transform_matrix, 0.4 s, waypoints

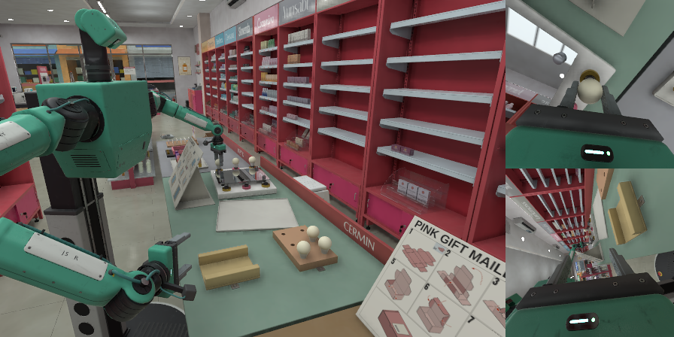R 413 -349 183, 22 96 -16, 0 -17 -99, 74. L 285 750 86, 1 -1 -100, -66 75 -1, 44. Base. Camera 646 -1005 618, -8 95 -30, 100 8 -2
right matrix: 0.976 0.004 0.216 0.413 -0.212 -0.165 0.963 -0.349 0.040 -0.986 -0.160 0.183; gripper: 0.074
left matrix: -0.753 -0.658 0.010 0.285 -0.658 0.753 -0.007 0.750 -0.003 -0.012 -1.000 0.086; gripper: 0.044
base: 0.000 0.000 0.000

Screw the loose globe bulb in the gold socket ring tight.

right matrix: 0.976 0.005 0.216 0.412 -0.212 -0.163 0.964 -0.349 0.040 -0.987 -0.158 0.183
left matrix: -0.764 -0.645 0.010 0.283 -0.645 0.764 -0.008 0.751 -0.003 -0.013 -1.000 0.088; gripper: 0.060
